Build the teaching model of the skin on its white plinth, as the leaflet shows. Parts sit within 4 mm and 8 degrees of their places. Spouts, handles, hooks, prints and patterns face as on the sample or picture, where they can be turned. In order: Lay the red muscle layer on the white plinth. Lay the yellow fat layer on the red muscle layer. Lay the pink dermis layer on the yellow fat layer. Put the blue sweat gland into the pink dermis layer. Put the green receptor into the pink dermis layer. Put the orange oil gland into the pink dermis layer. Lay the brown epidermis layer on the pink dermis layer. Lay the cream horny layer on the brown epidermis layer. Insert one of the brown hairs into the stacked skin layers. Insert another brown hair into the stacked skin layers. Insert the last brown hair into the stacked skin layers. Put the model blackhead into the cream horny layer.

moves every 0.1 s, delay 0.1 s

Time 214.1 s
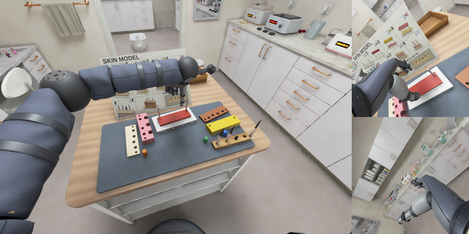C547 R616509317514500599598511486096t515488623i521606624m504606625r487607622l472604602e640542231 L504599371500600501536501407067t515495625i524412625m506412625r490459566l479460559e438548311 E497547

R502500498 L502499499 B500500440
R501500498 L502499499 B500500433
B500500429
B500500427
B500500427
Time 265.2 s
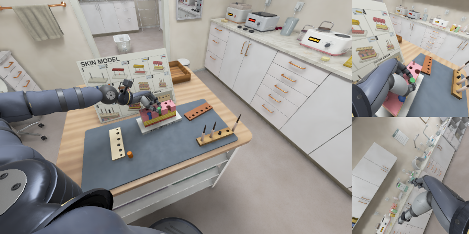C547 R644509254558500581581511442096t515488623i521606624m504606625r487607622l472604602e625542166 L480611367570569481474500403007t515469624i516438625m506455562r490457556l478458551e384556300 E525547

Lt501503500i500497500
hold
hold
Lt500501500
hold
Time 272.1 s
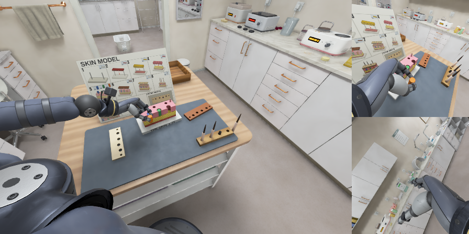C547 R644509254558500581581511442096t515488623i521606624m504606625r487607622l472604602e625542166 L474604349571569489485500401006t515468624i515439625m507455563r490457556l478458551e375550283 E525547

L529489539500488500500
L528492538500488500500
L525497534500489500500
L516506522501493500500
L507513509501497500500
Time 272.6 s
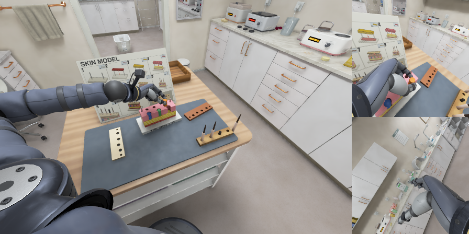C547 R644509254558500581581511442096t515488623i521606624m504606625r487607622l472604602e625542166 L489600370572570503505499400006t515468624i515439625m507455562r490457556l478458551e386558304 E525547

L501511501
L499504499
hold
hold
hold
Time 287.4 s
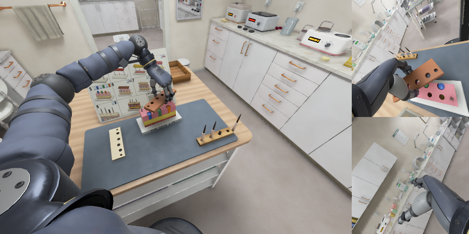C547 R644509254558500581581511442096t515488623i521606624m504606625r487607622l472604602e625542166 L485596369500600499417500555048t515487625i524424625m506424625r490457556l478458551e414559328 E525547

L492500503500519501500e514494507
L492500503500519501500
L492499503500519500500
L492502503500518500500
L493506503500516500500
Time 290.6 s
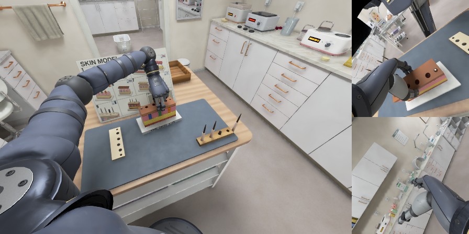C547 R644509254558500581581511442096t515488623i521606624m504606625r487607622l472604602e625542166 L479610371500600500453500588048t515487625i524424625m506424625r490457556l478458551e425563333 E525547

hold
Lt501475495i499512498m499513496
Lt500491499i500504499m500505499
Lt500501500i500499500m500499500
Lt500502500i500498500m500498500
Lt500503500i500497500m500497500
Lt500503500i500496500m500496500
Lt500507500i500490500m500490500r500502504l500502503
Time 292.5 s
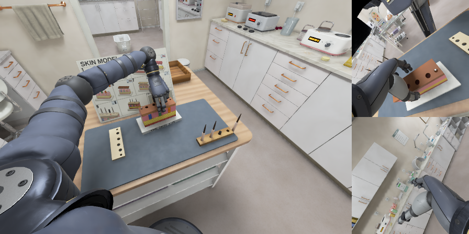C547 R644509254558500581581511442096t515488623i521606624m504606625r487607622l472604602e625542166 L479609371500600500453500588068t515495625i524412625m506412626r490459566l478461559e425563333 E525547

L494476492500496500500e485487495
L489475484500490500500e473489490
L483487477500486500500e462497482
L479502473500483500500e456500476
L479509471499482499500
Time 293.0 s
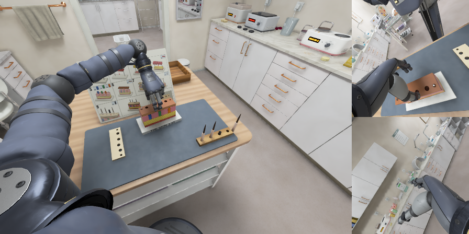C547 R644509254558500581581511442096t515488623i521606624m504606625r487607622l472604602e625542166 L474601363500600501440499580069t515495625i524412625m506411626r490460566l479461559e414559328 E525547

L480511470499482499500
L480510471499482500500
L480510473499482500500
L480510475500482500500
L479510478500483500500
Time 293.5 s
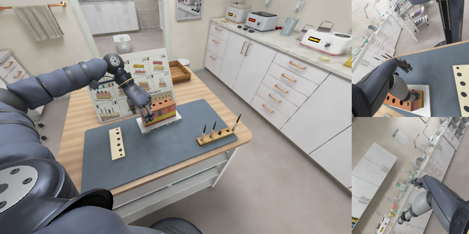C547 R644509254558500581581511442096t515488623i521606624m504606625r487607622l472604602e625542166 L464605349500600500418500557069t515495625i524412625m506411626r490460566l479461559e391558310 E525547

L479510481500483499500
L480511483500482499500
L481511486500482500500
L481510488500482500500
L480510491499482500500
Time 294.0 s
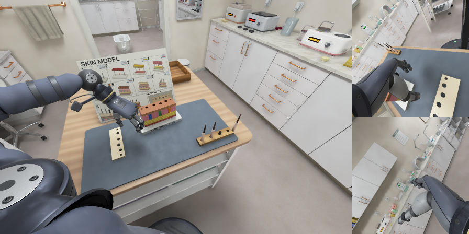C547 R644509254558500581581511442096t515488623i521606624m504606625r487607622l472604602e625542166 L452612338500600500403500523069t515495625i524412625m506411626r490460566l479461559e378553291 E525547

L480510494500482500500
L480511497500483500500
L480511499500483500500
L481511499500482500500e495494478
L481510500500482500500
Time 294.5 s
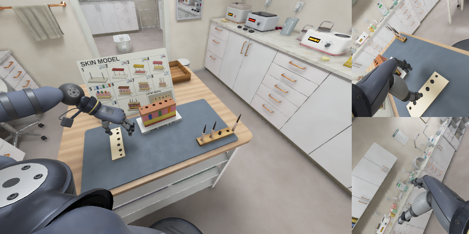C547 R644509254558500581581511442096t515488623i521606624m504606625r487607622l472604602e625542166 L441618335500600500401500489069t515495625i524412625m506411626r490460566l479461559e374546276 E525547

L482509500500483500500
L483509499500485500500
L487507500500488500500
L492504500500492500500
L496502500
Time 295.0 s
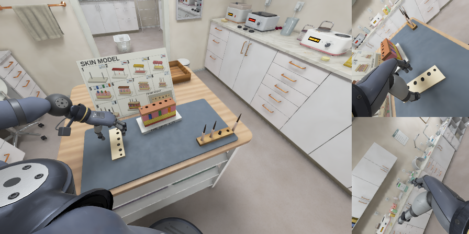C547 R644509254558500581581511442096t515488623i521606624m504606625r487607622l472604602e625542166 L433622335500600500407500462069t515495625i524412625m506411626r490460566l479461559e372543267 E525547

hold
hold
L500500500
L500502500
L500508500
L500515499500499501500
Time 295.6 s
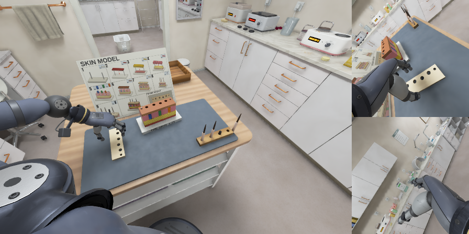C547 R644509254558500581581511442096t515488623i521606624m504606625r487607622l472604602e625542166 L432623335500600500408500461069t515495625i524412625m506411626r490460566l479461559e372542266 E525547

L500521499
L501523499501500500500
L500519500
L500512500
L500505500
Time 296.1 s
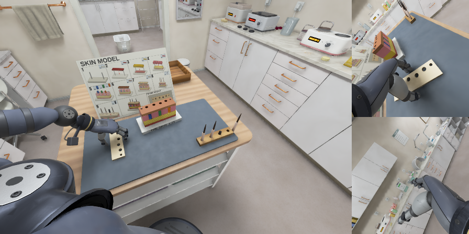C547 R644509254558500581581511442096t515488623i521606624m504606625r487607622l472604602e625542166 L432633335500600500408500460069t515495625i524412625m506411626r490460566l479461559e373544271 E525547

hold
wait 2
Lt500497500i500504500m500504500
Lt500489500i500512500m500512500
Lt500489500i500512500
Lt500489500i500510500m500512500
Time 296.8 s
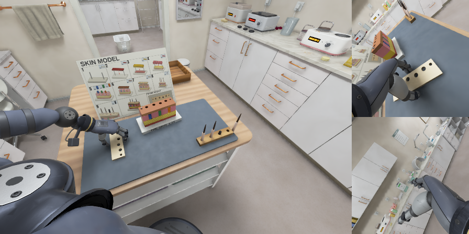C547 R644509254558500581581511442096t515488623i521606624m504606625r487607622l472604602e625542166 L432634335500600501408500460063t515493625i524416625m506414625r490460566l479461559e373544271 E525547

Lt500492500i500499500m500505500
Lt500495499i499503499m500502499
Lt501483498i499509499m500508498r500500497l500499498
Lt502472494i498516497m500514496l501500497
L500501500t502469493m500515496r500500497l501499497
Lt502467492i499518496m499517495r500500497l501499497
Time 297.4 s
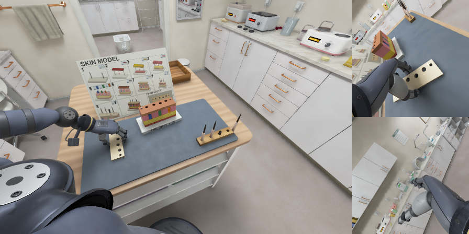C547 R644509254558500581581511442096t515488623i521606624m504606625r487607622l472604602e625542166 L432634335500600501408500460048t515486624i523423625m506423625r490460563l479461557e373544271 E525547

Lr500500497
Lt502469493i499518497l500500498
Lt502470493i498516497m500516496r500500497l500500498
L500500500l500500498
L500492500t502468493i498517497r500499497l500499498
L501482500500499500500t502468492m499517495l500499498
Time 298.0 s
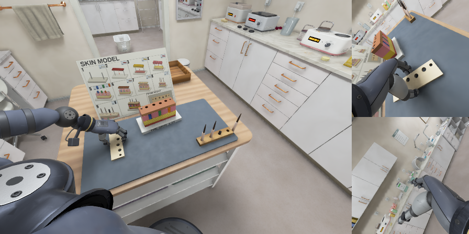C547 R644509254558500581581511442096t515488623i521606624m504606625r487607622l472604602e625542166 L432634335500600501408500460048t515486624i523423625m506423625r490460559l479460553e373544271 E525547

L506473500500494500500
L511469500500488500500r500499499l500499499
L515474500500484500500
L518481500500482500500e501489497
L519485501500481500500r499499499
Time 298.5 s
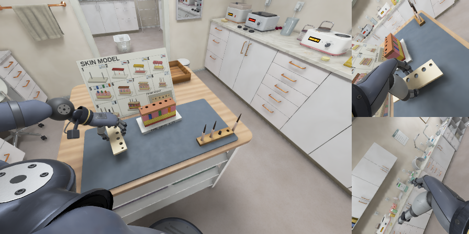C547 R644509254558500581581511442096t515488623i521606624m504606625r487607622l472604602e625542166 L436621335499600501416500446048t515486624i523423625m506423625r490459557l478458551e373539267 E525547

L519486501499481500500
L519486501499481499500
L518485502500481500500
L518485505500480500500
L519486507500480500500
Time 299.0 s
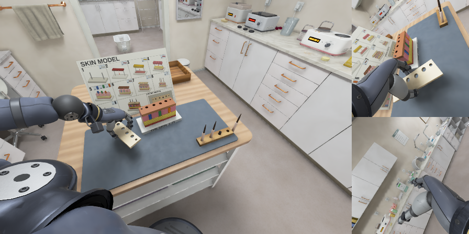C547 R644509254558500581581511442096t515488623i521606624m504606625r487607622l472604602e625542166 L446614335499600500436499423048t515486624i523423625m506423625r490458556l478458551e373538269 E525547

L519486510501481500500
L518485513501481500500
L519485514500480499500
L519485516500480500500
L519486519500481500500
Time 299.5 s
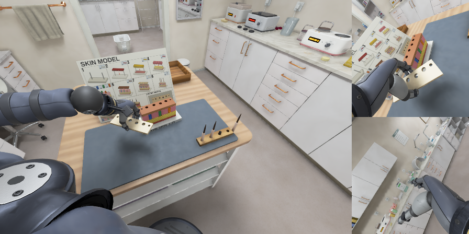C547 R644509254558500581581511442096t515488623i521606624m504606625r487607622l472604602e625542166 L457605341500600500472500404048t515486624i523423625m506423625r490458556l478458551e376549285 E525547

L519486522500481500500
L519486524499481500500
L519486526499481501500e535514545
L519486527500481501500e538511541
L519485528501482501500
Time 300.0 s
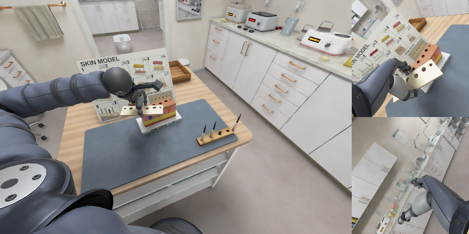C547 R644509254558500581581511442096t515488623i521606624m504606625r487607622l472604602e625542166 L467598354500600499509499400048t515486624i523423625m506423625r490458556l478458551e391560310 E525547

L519488527500482500500
L518491527500482500500
L515506523500484501500
L512521517501488501500
L506526509501493500500
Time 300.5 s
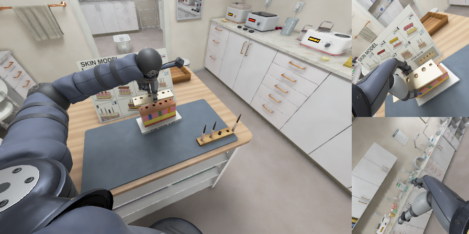C547 R644509254558500581581511442096t515488623i521606624m504606625r487607622l472604602e625542166 L476593368500600499539499408048t515486624i523423625m506423625r490458556l478458551e411565326 E525547

L501521503
L499512500t501468492r500499499
hold
hold
hold
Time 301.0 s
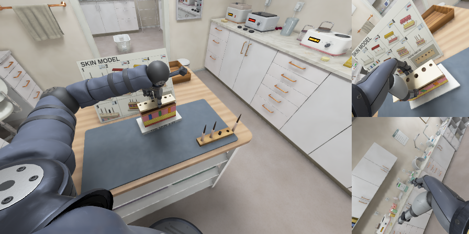C547 R644509254558500581581511442096t515488623i521606624m504606625r487607622l472604602e625542166 L478603371500600500547500412048t514486624i523423625m506423625r490457556l478458551e414569327 E525547

L500501501
L501503501500499500500
L501504501
L501504501
L501504500501500500500
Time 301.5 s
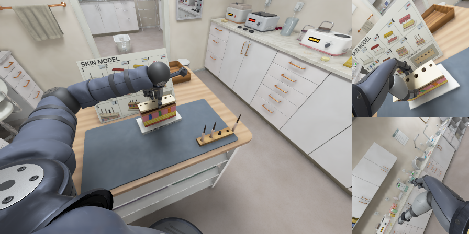C547 R644509254558500581581511442096t515488623i521606624m504606625r487607622l472604602e625542166 L479604372499600500547500412048t514486624i523424625m506423625r490457556l478458551e414569327 E525547

L500504500
L500504500e499498500
L500505500
L500503500
hold
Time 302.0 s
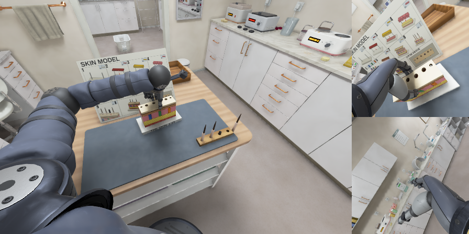C547 R644509254558500581581511442096t515488623i521606624m504606625r487607622l472604602e625542166 L479606372499600501547501412048t514486624i523424625m506423625r490457556l478458551e414569327 E525547

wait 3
Lt502474495i500514498m500513497
Lt501490499i500505499m500505499
Lt500501500i500499500m500499500
Lt500502500i499498500m500498500
Lt500503500i500497500m500497500
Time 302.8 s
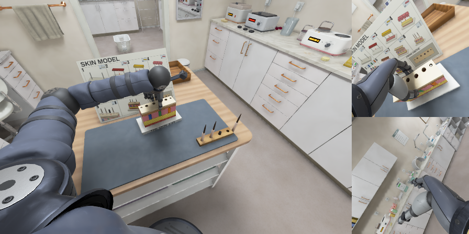C547 R644509254558500581581511442096t515488623i521606624m504606625r487607622l472604602e625542166 L479607372499600500548501412051t514488624i523422625m506422626r490457556l478458551e414569327 E525547

Lt500503500i500496500m500496500
Lt500508500i500491500m500491500r500501502l500500502
Lt501506500r500502506l501502505
Lt501503500i500495500r500501505l500501503
Lr500501503l501502505
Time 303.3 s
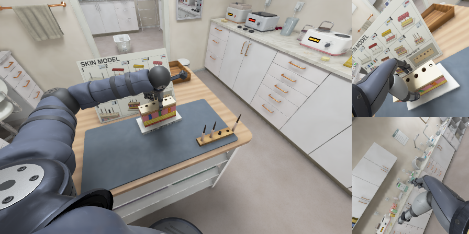C547 R644509254558500581581511442096t515488623i521606624m504606625r487607622l472604602e625542166 L479607372499600501547501412067t514495624i523413626m506413626r490459559l478459554e414569327 E525547

Lm501500500r500502504l500501504
Lt500499500
hold
Lr500500502l501500501
hold
Lr500499501
L499495500r500499501
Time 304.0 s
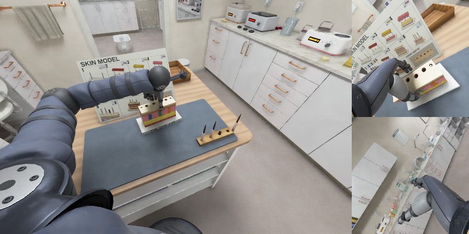C547 R644509254558500581581511442096t515488623i521606624m504606625r487607622l472604602e625542166 L479607372499600501547501412067t515495624i523413626m507412626r490461565l479461559e414569327 E525547

L499489500
L500486500
L500487500
L500491500
hold
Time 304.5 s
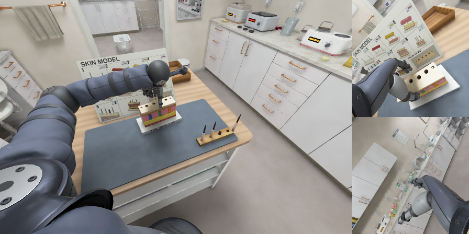C547 R644509254558500581581511442096t515488623i521606624m504606625r487607622l472604602e625542166 L479602372499600501547501412067t515494624i523413626m507412626r490460566l479461559e414568327 E525547

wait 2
Li500499500
Lt500504500i499495500m499510498
Lt500510500i496488500m498531483
Lt500515499i494485499m499539464
Lt500514498i493489498m501532453
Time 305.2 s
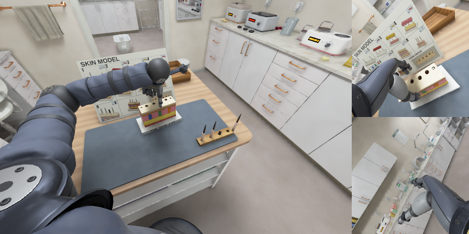C547 R644509254558500581581511442096t515488623i521606624m504606625r487607622l472604602e625542166 L479601372499600501547501412067t515498625i522407626m506424622r490460566l479461559e414567327 E525547

Li495494498
Lt500504499
Lm500501495
Li500499500
hold
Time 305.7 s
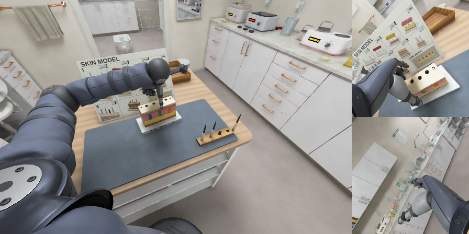C547 R644509254558500581581511442096t515488623i521606624m504606625r487607622l472604602e625542166 L479601372499600501547501412071t515512623i515395624m506456575r490460566l479461559e414567327 E525547

hold
hold
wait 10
L501492499t500490501i500504501
L502485498500501498500t500482502i500511502
L508488493500504494500t500483501i500511501
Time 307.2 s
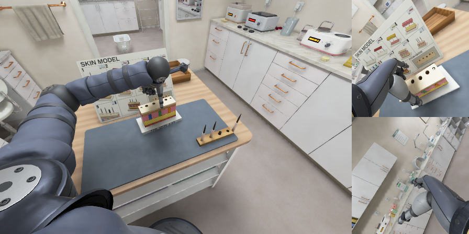C547 R644509254558500581581511442096t515488623i521606624m504606625r487607622l472604602e625542166 L479599372500600500547501412069t515511623i515395624m506456574r490460566l479461559e415567328 E525547

L513496488501507490500t500486500i500514500
L516504486501509487500t500488500i500511500
L518508485501510486500t500488500i500512500
L519510484502510486500t500488500i500513500
L519510484502510485500t500490500i500512500
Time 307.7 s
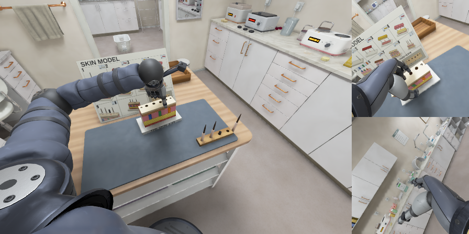C547 R644509254558500581581511442096t515488623i521606624m504606625r487607622l472604602e625542166 L488599365521598501533494406033t515485624i515417625m506456574r490460566l479461559e410568325 E525547

L518510484501510485500t500497500e482503487
L518510484501510485500t501495499i501507499m500500499r500500499e485502488
L519510485501510485500t500501500i500503500m500501500r500500501
L519511485501510486500t500499500i500503500m500500501r500500501
L519510485501510486500t501488498i501513498m500500498r500500498l500500499
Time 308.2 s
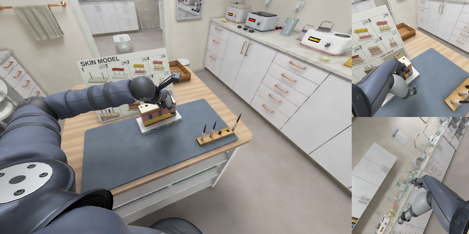C547 R644509254558500581581511442096t515488623i521606624m504606625r487607622l472604602e625542166 L500604356547588497512491401020t515478624i516428625m506457574r490460566l479461559e402571318 E525547

L519510484501510485500t500498500i500501500m500499500r500500499l500501500
L518511485502509485500t500492499i500507499m500500499l500500499
L519511485502510485500t499505501i499494501m500500501r500500501l500500501
L520511485501510485500m500500501
L519511486501510486500
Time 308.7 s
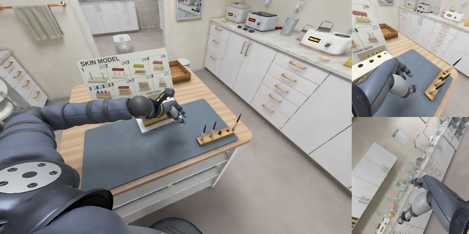C547 R644509254558500581581511442096t515488623i521606624m504606625r487607622l472604602e625542166 L510609349566575490493493400011t515472623i516435625m506457573r490460565l479461559e397575313 E525547

L518510486501509487500
L517509487501508488500
L513507490501506490500
L508505494501504493500
L504502497
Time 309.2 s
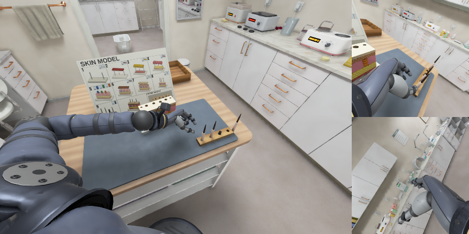C547 R644509254558500581581511442096t515488623i521606624m504606625r487607622l472604602e625542166 L520613341579557480476499403018t515476624i515430625m506456574r490460566l478461560e397582310 E525547

L501501499500501499500
L500500500
hold
L501500500
L506504498
L511508497e510509504
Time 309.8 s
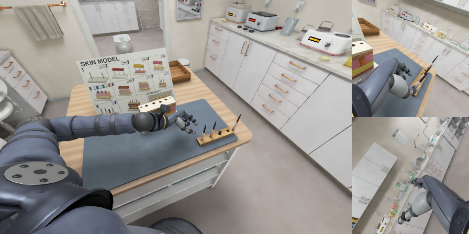C547 R644509254558500581581511442096t515488623i521606624m504606625r487607622l472604602e625542166 L521614340580556478474500403018t515476624i515430625m506456574r490460566l478461560e398583309 E525547

L516511496
L519513495501500500500
L516511495
L510507497
L504503499
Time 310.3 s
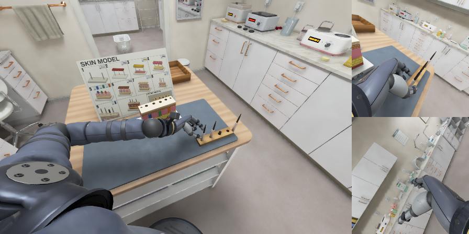C547 R644509254558500581581511442096t515488623i521606624m504606625r487607622l472604602e625542166 L529619338580556479474500403018t515476624i515430625m506456574r490460566l478461560e405592311 E525547

hold
hold
Lt500495500i499504500
hold
Li500504500
Lt500496500i500505500
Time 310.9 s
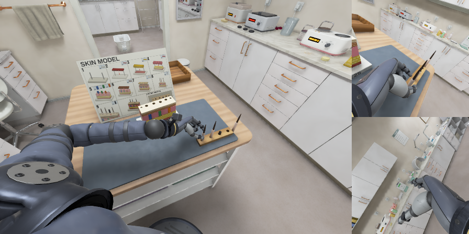C547 R644509254558500581581511442096t515488623i521606624m504606625r487607622l472604602e625542166 L530620338580556479474500403013t515473624i515432625m506456574r490460566l478461560e406593311 E525547

Lt500497500
Lt500497500i500505500
Lt500497500i500505500
Lt500496500i501505500
Li501505500
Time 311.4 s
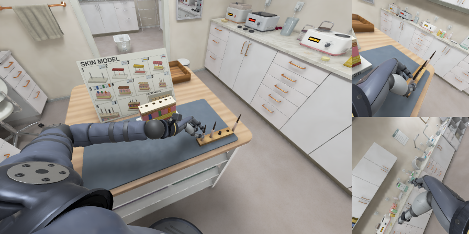C547 R644509254558500581581511442096t515488623i521606624m504606625r487607622l472604602e625542166 L530620338580556479474500403006t515468624i515439625m506456574r490460566l478461560e406593311 E525547

Lt500496500i501505500
Lt500499500i500502500
Lt501495498i501505498m500500499r500500499l500500499
Lt501490497i501509496m500500497r500500497l501500497
Lt501489496i502511496
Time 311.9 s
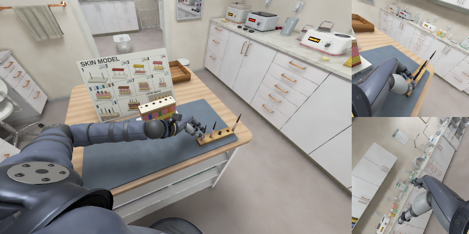C547 R644509254558500581581511442096t515488623i521606624m504606625r487607622l472604602e625542166 L530620338580556479474500403002t515466625i516442626m506456574r490460566l478461560e406593311 E525547

Lt501489496m500500497r500500497
Lm500500497r500500497l501500497
Lt501489497m500500497
Lt501490497m500500497r500500497
Lm500500497r500500497l500500498
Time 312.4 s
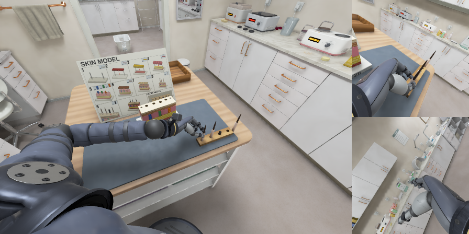C547 R644509254558500581581511442096t515488623i521606624m504606625r487607622l472604602e625542166 L530620338580556479474500403000t515465624i517443625m506456569r490460561l479461555e406593311 E525547

L500495500
L500486500m500500497r500499498l500499498
L498475503
L493464507m500500497r500499498
L483461516
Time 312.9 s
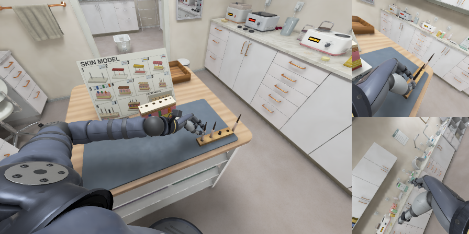C547 R644509254558500581581511442096t515488623i521606624m504606625r487607622l472604602e625542166 L530615338580556479474500403001t515465624i517443625m506456565r491460558l479460552e405590312 E525547

L473469526m500499498r499499499l500499499
L466476534
L463478536
L463479536r500498499l500499499
L464479536
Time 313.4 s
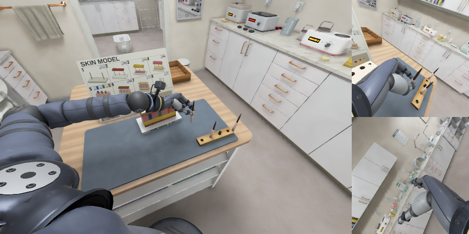C547 R644509254558500581581511442096t515488623i521606624m504606625r487607622l472604602e625542166 L515598353580556479474501403001t515465624i517443625m506455563r490459557l479459552e395571311 E525547

L464479537
L464479537
L465481535
L466484533
L474494525
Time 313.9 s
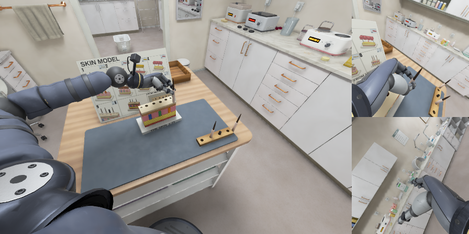C547 R644509254558500581581511442096t515488623i521606624m504606625r487607622l472604602e625542166 L497588371580556479474500403001t515465624i517443625m506455563r490457556l478458551e389563307 E525547

L486508514
L495513505
L499508501
hold
hold
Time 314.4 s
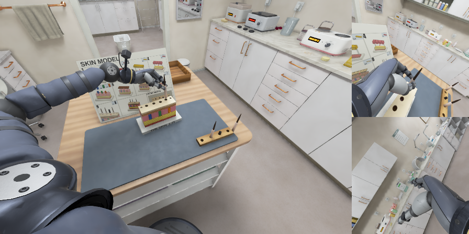C547 R644509254558500581581511442096t515488623i521606624m504606625r487607622l472604602e625542166 L487588380580556479474500403001t515465624i517443625m506455563r490457556l478458551e389564306 E525547

hold
hold
L500500500499500500500
L500501501498500500500t502490497
L500502501
L499502501499500500500
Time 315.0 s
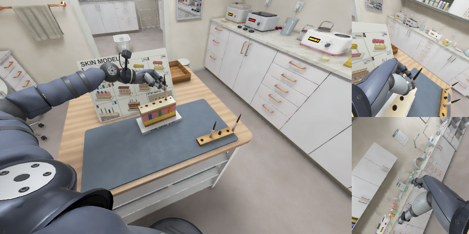C547 R644509254558500581581511442096t515488623i521606624m504606625r487607622l472604602e625542166 L487589380580555478474499403001t515465624i517443625m506455563r490457556l478458551e389564307 E525547

L499502501499500500500
L500503501499500500500
L500504500
hold
L500502500
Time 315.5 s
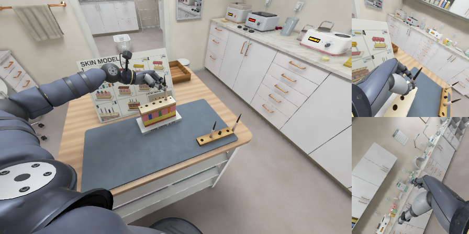C547 R644509254558500581581511442096t515488623i521606624m504606625r487607622l472604602e625542166 L487590380580555477474497404001t516465624i517443625m506455563r490457556l478458551e390564307 E525547

L500503500
L500504500e500496501
L500504500e500496501
L499504500
L499505499
